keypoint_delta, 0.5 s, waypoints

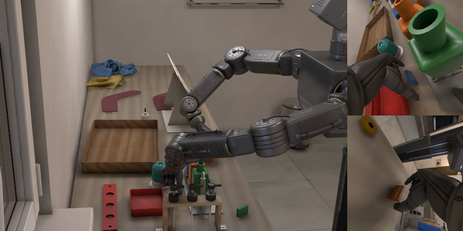R 147 800 1733, -10 86 -51, 98 -1 -21, 38, tips 13 5 105, 13 74 106, 5 37 63, -8 34 56, -18 33 50. L 19 795 1418, 6 98 -17, 30 -18 -94, 54, tips 13 6 104, 13 -84 105, 5 -36 63, -9 -34 55, -18 -33 50. Base. Camera 835, 1 35 94, 100 -2 0

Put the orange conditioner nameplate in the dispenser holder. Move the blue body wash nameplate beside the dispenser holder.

R500511500508501498492501502t500505500i500494500m500500500r500500500l500500500 L499517501496502514505497485t500489500i500513500m500500500r500500500l500500500 B500500500
